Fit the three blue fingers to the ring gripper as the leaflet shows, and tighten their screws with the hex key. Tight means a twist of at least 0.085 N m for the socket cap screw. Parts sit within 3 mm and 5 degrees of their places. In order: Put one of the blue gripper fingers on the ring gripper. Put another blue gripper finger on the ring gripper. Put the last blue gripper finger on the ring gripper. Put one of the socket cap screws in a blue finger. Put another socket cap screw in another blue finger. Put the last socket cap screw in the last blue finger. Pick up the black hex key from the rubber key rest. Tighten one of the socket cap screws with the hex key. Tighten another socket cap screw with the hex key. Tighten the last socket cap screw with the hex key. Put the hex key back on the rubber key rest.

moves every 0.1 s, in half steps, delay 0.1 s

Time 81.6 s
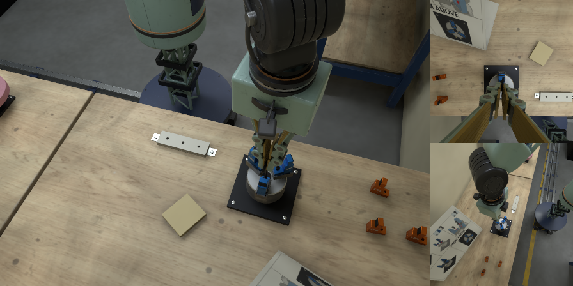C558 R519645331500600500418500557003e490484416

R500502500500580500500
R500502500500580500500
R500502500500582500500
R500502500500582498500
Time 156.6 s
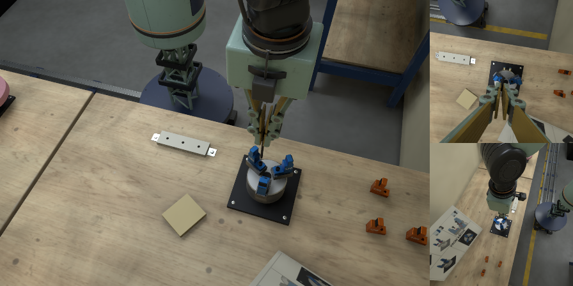C558 R517638341500600500595500470003e488476424

R500534500
R500524500
R500514500
R500512500
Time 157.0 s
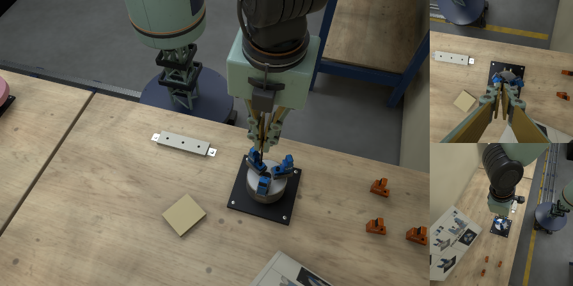C558 R517644341500600500595500470003e489478421

hold
hold
hold
R500502500500506500500
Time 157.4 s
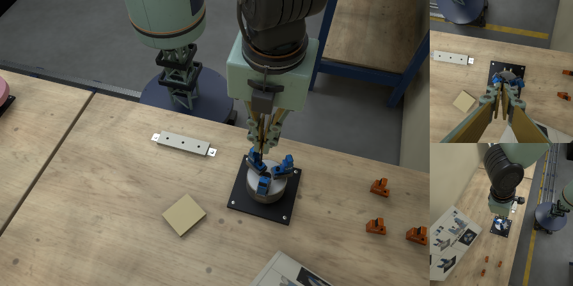C558 R517645341500600500595500470003e489479421

R500502500500534500500
R500502500500564500500
R500502500500580500500
R500502500500582500500
